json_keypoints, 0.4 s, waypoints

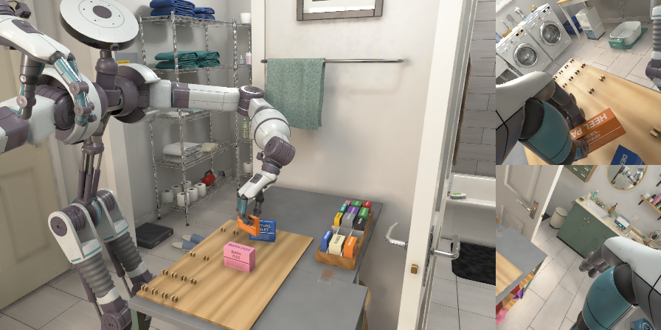R 405 -563 1391, 0 0 -100, 100 0 0, 119, tips 21 -14 152, 30 130 154, 6 130 155. L 590 13 942, 1 1 -100, 50 86 1, 14, tips 22 -39 153, 34 -73 154, 10 -73 154. Base. Camera 952 -1081 1490, -31 90 -29, 95 32 -1
{"right": {"points": [405.2, -563.1, 1510.8, 335.7, -562.8, 1390.8, 474.7, -562.7, 1390.8], "thumb": [21.3, -13.6, 151.9], "index": [30.0, 129.6, 153.6], "middle": [5.7, 130.3, 154.5]}, "left": {"points": [589.6, 12.0, 1062.4, 598.8, 27.2, 942.5, 581.9, -1.9, 942.2], "thumb": [21.5, -39.2, 152.7], "index": [33.7, -73.2, 154.3], "middle": [9.6, -73.3, 154.2]}, "base": [0.0, 0.0, 0.000]}

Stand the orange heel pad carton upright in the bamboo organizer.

{"right": {"points": [405.0, -562.3, 1510.2, 335.5, -562.3, 1390.2, 474.5, -562.3, 1390.2]}, "left": {"points": [654.2, 44.4, 1101.6, 653.6, 55.7, 981.7, 651.0, 35.8, 981.5], "thumb": [22.6, -54.5, 148.6], "index": [31.8, -65.4, 151.3], "middle": [8.2, -66.1, 151.1]}, "base": [-0.1, -0.2, 0.000]}
